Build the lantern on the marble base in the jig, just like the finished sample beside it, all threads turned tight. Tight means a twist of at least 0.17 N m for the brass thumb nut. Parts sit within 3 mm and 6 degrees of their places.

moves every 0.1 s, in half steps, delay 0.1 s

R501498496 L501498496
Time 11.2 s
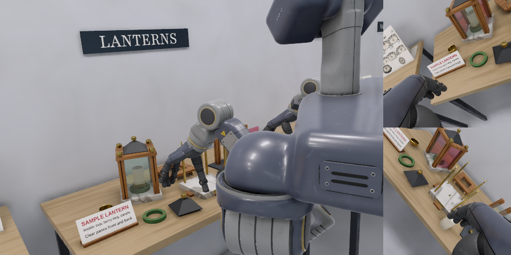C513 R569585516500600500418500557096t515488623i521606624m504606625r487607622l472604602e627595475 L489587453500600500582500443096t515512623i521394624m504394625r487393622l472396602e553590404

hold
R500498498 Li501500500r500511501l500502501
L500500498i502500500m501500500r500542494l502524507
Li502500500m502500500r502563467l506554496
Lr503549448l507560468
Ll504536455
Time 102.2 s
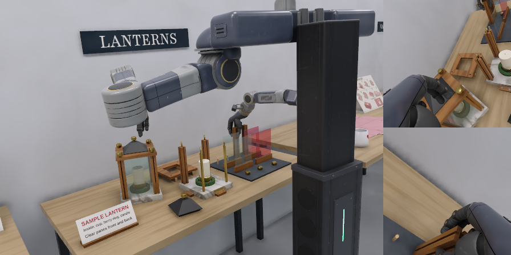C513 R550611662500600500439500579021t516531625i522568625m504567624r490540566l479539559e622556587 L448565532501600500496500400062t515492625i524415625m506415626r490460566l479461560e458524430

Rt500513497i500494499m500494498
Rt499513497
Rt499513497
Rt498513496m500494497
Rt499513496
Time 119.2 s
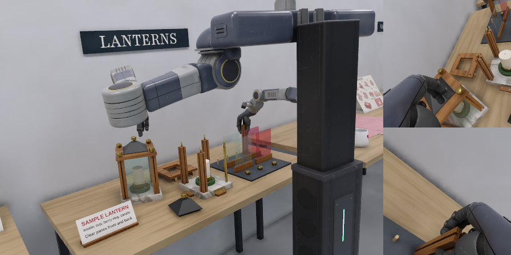C513 R564611673500600500439500579020t516531625i522566626m504565625r490540566l479539559e623554588 L448565532501600500496500400062t515492625i524415625m506415626r490460566l479461560e458524430

Rt499513497
Rt498514497
Rm500495498
Rt500512497
hold
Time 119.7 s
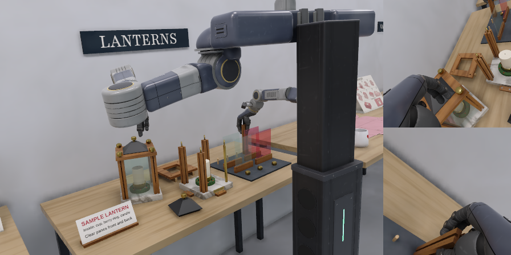C513 R564611673500600500439500579017t514532626i522565625m503564624r490540566l479539559e623554588 L448565532501600500496500400062t515492625i524415625m506415626r490460566l479461560e458524430

R502496498
R502486498
R502470498e509486507
R500454498
R501442496
R499424494500498500500
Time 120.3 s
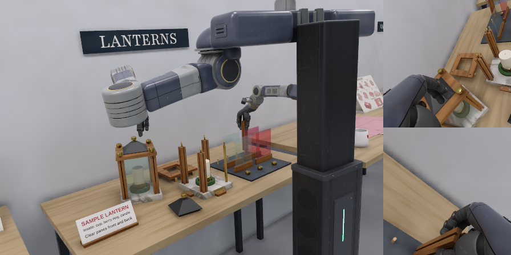C513 R564604673500600500439500579018t514532626i523566625m503565624r490540566l479539559e625551589 L448565532501600500496500400062t515492625i524415625m506415626r490460566l479461560e458524430

R499412492500496500500
R498410486500492500500e516468512
R493416477500490500500e516468512
R490424468500488500500e515474508
R487430462500484500500e511478506
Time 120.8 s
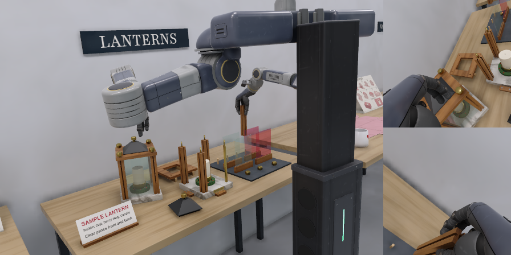C513 R562581669500600500434500575019t514531626i523566625m503565624r490540566l479539559e630544592 L448565532501600500496500400062t515492625i524415625m506415626r490460566l479461560e458524430

R488436456500480500500
R485444449498478500500
R482450443498476500500
R478454436500472500500
R477460432500470500500
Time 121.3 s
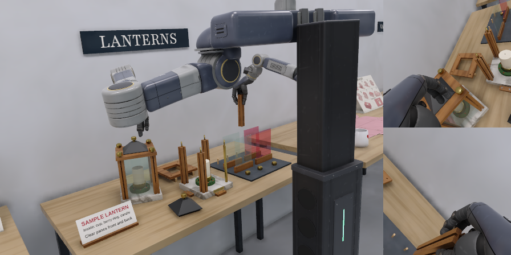C513 R558565656500600500420500560019t514531626i523566625m503565624r490540566l479539559e633540592 L448565532501600500496500400062t515492625i524415625m506415626r490460566l479461560e458524430

R476466428500468500500e506494501
R476474426498468500500e504494501
R476480426498468500500
R474484424500466502500
R473488420500466502500
